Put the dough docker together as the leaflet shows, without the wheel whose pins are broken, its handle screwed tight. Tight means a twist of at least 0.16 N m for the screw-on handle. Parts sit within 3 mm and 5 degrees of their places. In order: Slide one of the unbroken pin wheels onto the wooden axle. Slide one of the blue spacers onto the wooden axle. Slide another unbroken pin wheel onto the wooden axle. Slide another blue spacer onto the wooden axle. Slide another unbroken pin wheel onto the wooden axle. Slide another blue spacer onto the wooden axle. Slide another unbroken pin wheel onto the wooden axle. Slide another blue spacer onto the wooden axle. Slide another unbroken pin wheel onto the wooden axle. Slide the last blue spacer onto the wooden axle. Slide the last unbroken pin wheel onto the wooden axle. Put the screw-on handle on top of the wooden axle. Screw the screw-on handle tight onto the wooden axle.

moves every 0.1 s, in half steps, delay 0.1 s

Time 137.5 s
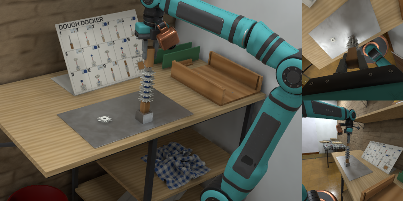C528 R514684669500600500594500534027

R502498499500592500500
R502498499500616500500
R502498499500628500500
R500498498500632500500
R500498498500634500500
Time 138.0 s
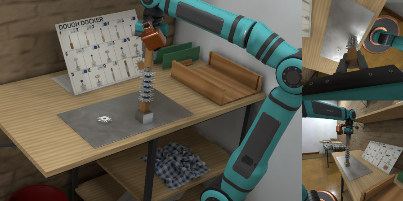C528 R514684669500600500594500466027

R500498498500634500500
R502498499500634502500
R502498499501634502500
R502498499502634500500
R500498498502634500500
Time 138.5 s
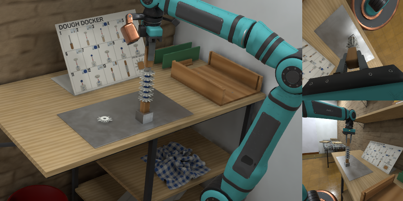C528 R514684669500600500519499402027

R500498500502634500500
R500498498502636500500
R502498499502636500500
R502498499502634500500
R502498499502634500500
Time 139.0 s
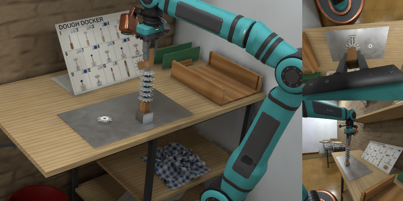C528 R514684669501600499425500434027

R500498498502634500500
R500498500502634500500
R500498500502634500500
R502498500502634500500
R502498499502632499500
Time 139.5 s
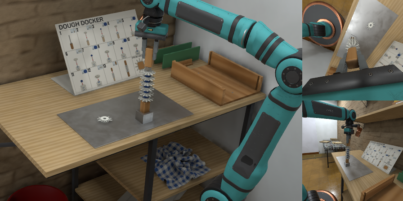C528 R514684669500600499405500531027

R502498499502616499500
R500498498502594499500
R502498499502564499500
R502498499502538499521
R502498500502518500500
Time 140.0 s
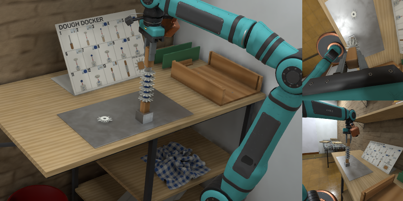C528 R514684669500600499459500591027

hold
hold
hold
hold
R502498499500470500500
R502498499500436500500
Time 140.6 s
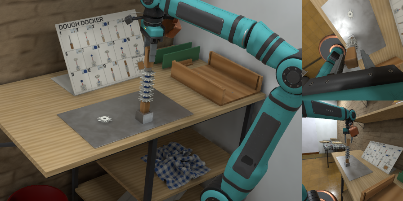C528 R514684669500600500466500594048

R500498498500400500500
R500498498500382500500
R500498498500370500500
R502498499500366500500
R502498499500364500500
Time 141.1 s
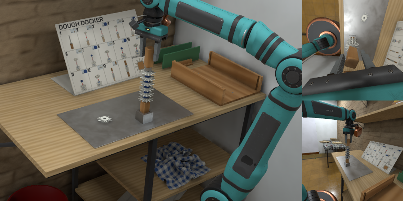C528 R514684669500600500413500549048

R502498499500366500500
R502498499500366500500
R502498499500366502500
R502498499500366502500
R500498498500366502500
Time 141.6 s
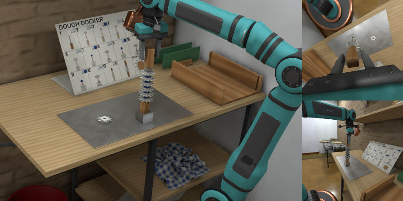C528 R514684669501600500414500449048

R500498498500366500500
R500498498500364500500
R502498499500364500500
R502498499500366502500
R502498499500366500500
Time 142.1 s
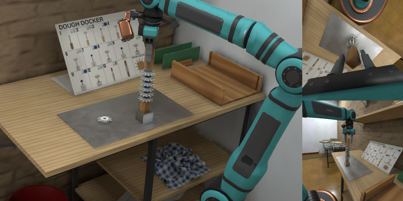C528 R514684669500600500500500400048

R500498498500372500500
R500500498500396500500
R500500498498426500500
R502498499500448500500
R502498499500456500500
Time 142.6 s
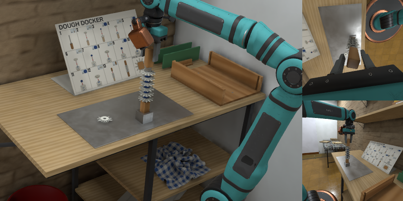C528 R514684669500600500577500437048

R502498499500456500500
R500498498500454500500
R500498500500428500500
R500498498500400500500
R502498499500390500500
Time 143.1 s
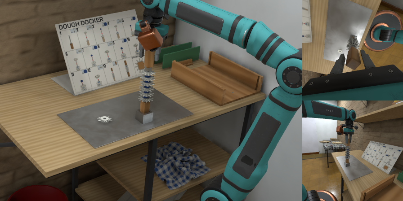C528 R514684669500600500596500471048

R502498499500402500500
R502498499500436500500
R500498498500468500500
R500498498
R500498498500498498460
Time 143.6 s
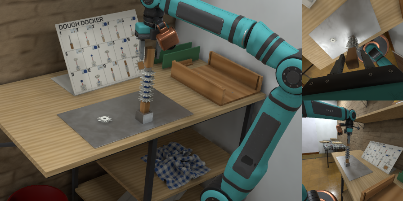C528 R514684669500600499594501533048

R502498499500500498460
R502498499500500500466
hold
R502498499502504500500
R500498498502526500500
